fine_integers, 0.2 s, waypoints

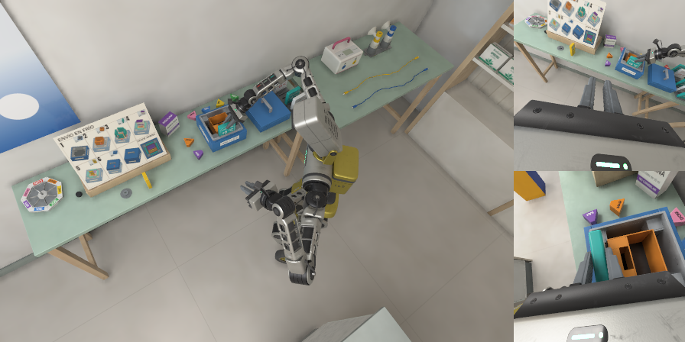R 536 -214 156, 51 43 -74, 64 -77 0, 23. L 343 271 450, 70 -48 -53, -57 -82 0, 16. Base. Camera 288 787 1509, 2 -49 -87, -98 -19 8
53620,-21439,15563,-25563,-9324,-9873,2343,34291,27110,45033,24038,-7593,13332,1553,0,0,0

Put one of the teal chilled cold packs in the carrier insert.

53520,-21441,13363,-25562,-9320,-9873,0,34265,27107,45042,24032,-7596,13335,1553,-30,6,-3
